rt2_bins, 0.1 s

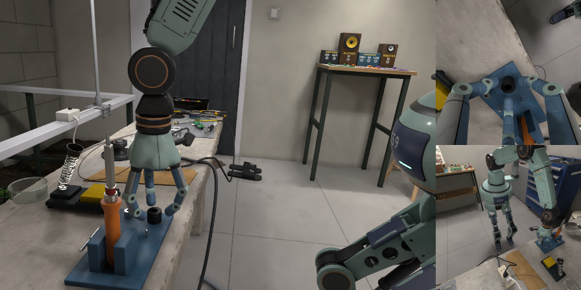R 500 145 41, 0 0 -100, -55 84 0, 41, tips 0 -28 147, 24 14 146, -25 14 147. Base. Camera 307 618 336, 16 -94 -31, -98 -19 6

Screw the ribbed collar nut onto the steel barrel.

0 128 128 127 128 128 128 182 128 128 128 128 128 128 128 128 128 128 128 128
